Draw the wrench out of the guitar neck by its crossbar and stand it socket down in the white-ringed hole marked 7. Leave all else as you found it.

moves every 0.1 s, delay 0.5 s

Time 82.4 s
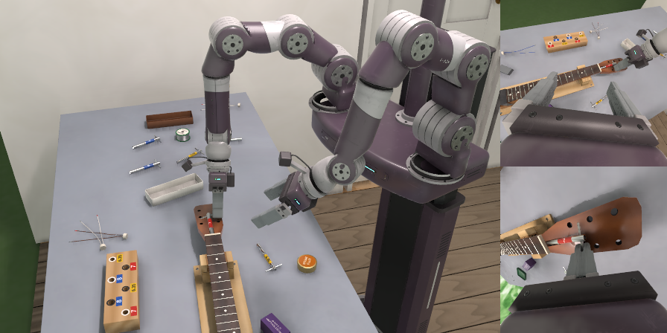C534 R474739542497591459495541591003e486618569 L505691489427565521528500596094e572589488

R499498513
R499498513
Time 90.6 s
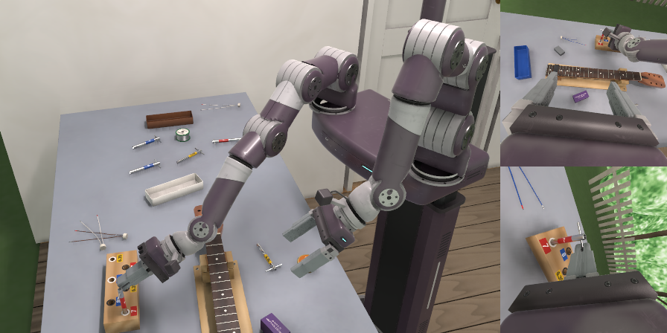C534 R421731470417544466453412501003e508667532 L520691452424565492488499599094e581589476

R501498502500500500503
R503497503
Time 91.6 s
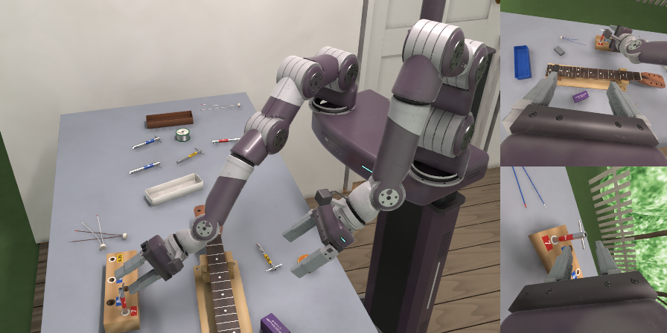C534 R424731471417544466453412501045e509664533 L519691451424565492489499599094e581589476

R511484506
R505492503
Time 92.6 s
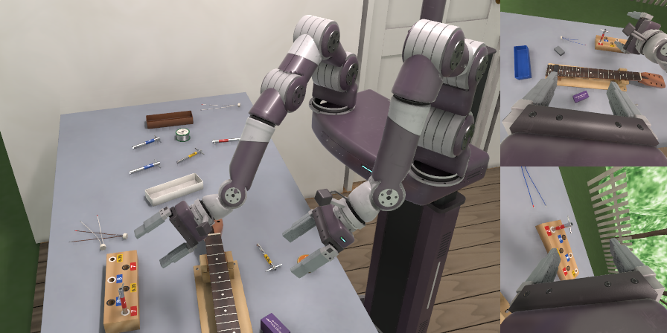C534 R439713480417544466453412501094e519640539 L519691452424565492489499599094e581589476

hold
hold
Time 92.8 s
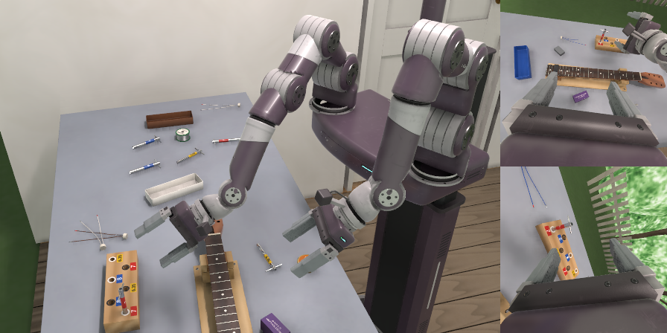C534 R439713480417544466453412501094e519640539 L520691452424565492489499599094e581589476

hold
hold
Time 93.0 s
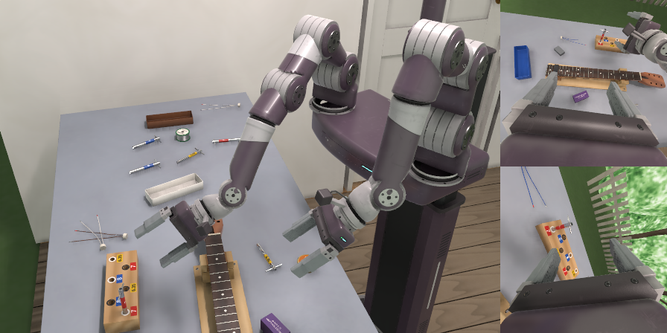C534 R439713480417544466453412501094e519640539 L520691452424565492489499599094e581589476

hold
hold
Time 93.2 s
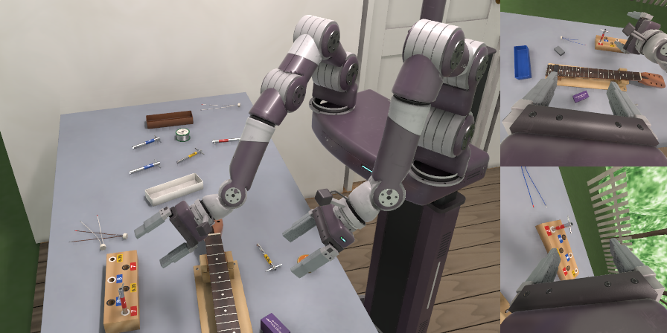C534 R439713480417544466453412501094e519640539 L520691452424565492489499599094e581589476

done
